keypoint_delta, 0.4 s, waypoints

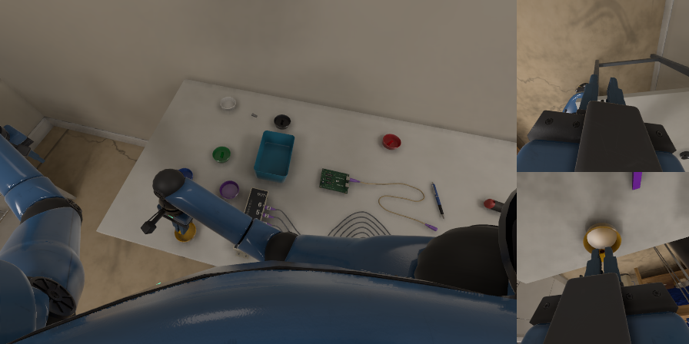R -237 744 199, -10 97 -21, 90 0 -44, 9. L -669 621 364, -8 99 7, 51 -2 86, 19. Base. Head -6 62. Camera 802, 0 88 47, 100 0 0

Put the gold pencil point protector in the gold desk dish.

R501535499507500497491500505 L500500500 B500500500 E501500
